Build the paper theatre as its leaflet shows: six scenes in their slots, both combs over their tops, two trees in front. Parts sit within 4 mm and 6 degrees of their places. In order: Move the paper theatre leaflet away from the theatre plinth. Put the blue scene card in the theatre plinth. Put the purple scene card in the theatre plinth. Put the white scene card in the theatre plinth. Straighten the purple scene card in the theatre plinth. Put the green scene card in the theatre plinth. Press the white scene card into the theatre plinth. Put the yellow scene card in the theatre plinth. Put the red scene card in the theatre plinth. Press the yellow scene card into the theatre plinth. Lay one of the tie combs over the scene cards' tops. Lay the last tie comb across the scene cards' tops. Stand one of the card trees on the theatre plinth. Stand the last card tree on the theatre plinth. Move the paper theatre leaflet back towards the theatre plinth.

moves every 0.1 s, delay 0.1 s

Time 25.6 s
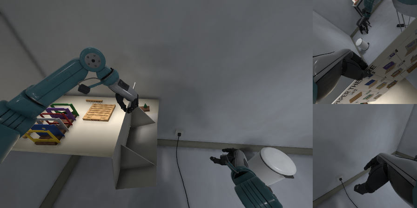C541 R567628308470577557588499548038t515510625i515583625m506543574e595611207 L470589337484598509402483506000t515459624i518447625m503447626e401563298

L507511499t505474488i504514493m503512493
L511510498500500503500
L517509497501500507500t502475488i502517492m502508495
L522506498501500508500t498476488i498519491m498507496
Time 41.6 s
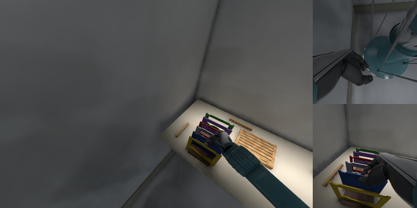C541 R565633329463582544574498567000t515536624i516557625m506543574e604605231 L439707223520575437475442423026t515474624i522433625m504433625e399598201

Rt500505500i500495500
Rt500505500i500495500
Rt501503499i501497499
Rt501506497i501493497m500500497
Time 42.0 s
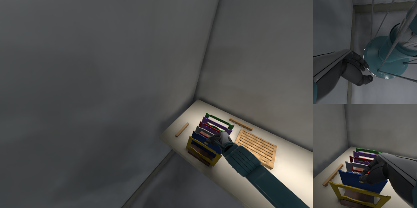C541 R565633329463582544574498567000t515540625i516554626m506543574e604605231 L439707223520575437475442423026t515474624i522433625m504433625e399598202

R500499500
R500492500t500509497i501492497m500500497
R501483499t501509498i501492498m500500497
R509477493m500500497
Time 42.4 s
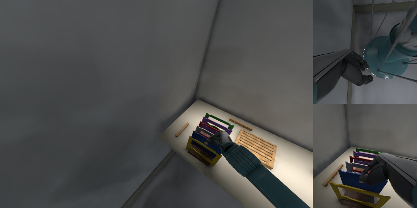C541 R565632329463582544574498567000t515540624i516553625m506543571e605605231 L439707223520575437475442423026t515474625i522433625m504433625e399598201

R519477484
R531487474m500500497e531474473
R539497468e536465462
R542501465e536457457
